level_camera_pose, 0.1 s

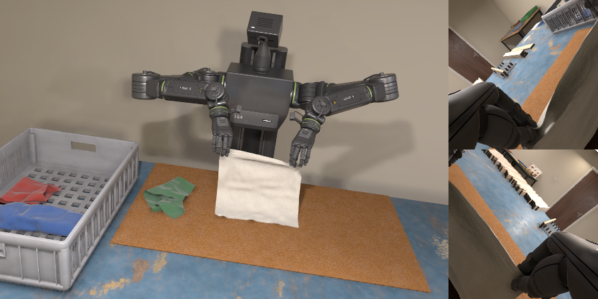R 66 625 1343, 4 98 -17, 23 -18 -96, 0, tips 13 35 105, 19 43 106, 4 40 106, -10 38 102, -23 40 92. L 290 625 1317, -8 98 -16, 44 18 88, 0, tips 14 -35 105, 20 -42 105, 7 -42 107, -11 -38 102, -23 -40 92. Base. Camera 807, 4 41 91, 99 -10 0
R516656586504598483523482404000t500500500i500500500m500500500r500500500l500500500 L573656579492598484544518588000t500500500i500500500m500500500r500500500l500500500 B500500500

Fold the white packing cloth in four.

R517663593503599488522488403000t503525489i497485493m500491495l499500500 L574663587495599489545512589000t501477489i496513495m497510495l500499500
